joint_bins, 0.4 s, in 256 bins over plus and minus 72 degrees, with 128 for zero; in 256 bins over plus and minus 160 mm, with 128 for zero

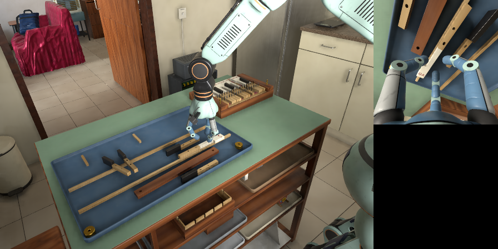R joints -36 44 91 -5 40 38, 437 326 877, 0 0 -100, 100 3 0, 34, tips 0 -25 147, 21 12 146, -21 12 147. Torso joints 305. Base. Camera -158 784 1415, 70 -46 -55, -57 -82 -5

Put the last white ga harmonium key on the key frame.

129 130 129 130 124 127 61 128 128 128 128 128 128 128 128 128 128 128 128 128
